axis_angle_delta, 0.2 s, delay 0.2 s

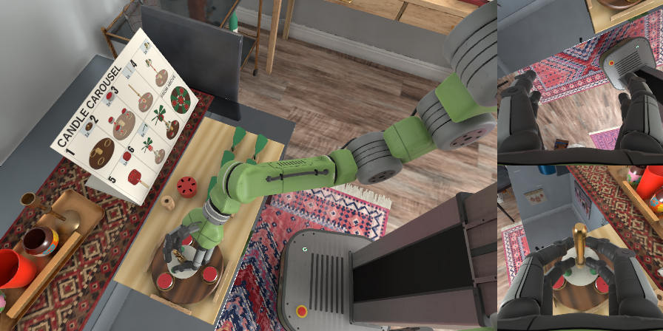R 557 84 145, 48 59 -65, 78 -63 1, 13, tips 18 -15 147, 18 14 146, -18 15 146, -18 -15 146. L 418 299 201, 3 -1 -100, -60 -80 -1, 126, tips 18 74 147, 18 -74 147, -18 -74 147, -18 74 147. Base. Camera 405 187 894, 3 -44 -90, -99 -13 4

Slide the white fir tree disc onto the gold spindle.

right position: 0.0 0.0 0.1; rotation: -0.61 -0.29 0.74 0.1; gripper: 3.2; thumb: 0.0 -1.1 0.0; index: 0.0 1.2 0.0; middle: 0.0 0.6 -0.2; ring: 0.0 -0.5 -0.2
left position: 0.0 0.0 0.0
base: 0.0 0.0 0.0
